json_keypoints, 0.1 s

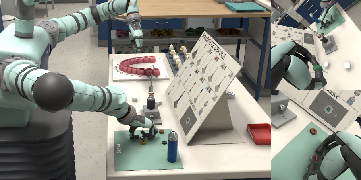R 456 -227 -3, 2 21 -98, 100 0 2, 15, tips 13 20 90, 14 59 91, 5 37 62. L 455 129 185, 0 0 -100, -34 94 0, 4, tips 15 -27 90, 16 -48 92, 5 -38 54. Base. Camera 367 -1280 642, 6 91 -40, 100 -6 0
{"right": {"points": [454.5, -252.0, 114.6, 438.7, -226.8, -3.0, 474.1, -226.9, -2.4], "thumb": [13.4, 19.7, 89.8], "index": [14.1, 58.9, 91.1], "middle": [5.5, 36.6, 62.1]}, "left": {"points": [454.5, 128.8, 304.7, 450.9, 139.6, 184.7, 458.9, 117.5, 184.8], "thumb": [14.9, -26.8, 90.1], "index": [15.7, -48.0, 91.5], "middle": [5.4, -37.8, 54.1]}, "base": [0.0, 0.0, 0.000]}

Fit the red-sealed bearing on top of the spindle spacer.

{"right": {"points": [454.6, -251.9, 113.4, 441.5, -226.7, -4.2, 471.8, -226.8, -3.6], "thumb": [14.4, 23.6, 90.6], "index": [14.6, 54.3, 91.7], "middle": [5.5, 36.6, 62.2]}, "left": {"points": [454.7, 129.0, 304.7, 451.7, 138.0, 184.7, 458.5, 119.2, 184.8], "thumb": [15.3, -29.9, 89.1], "index": [16.0, -43.7, 89.2], "middle": [5.4, -37.3, 54.4]}, "base": [0.0, 0.1, 0.000]}
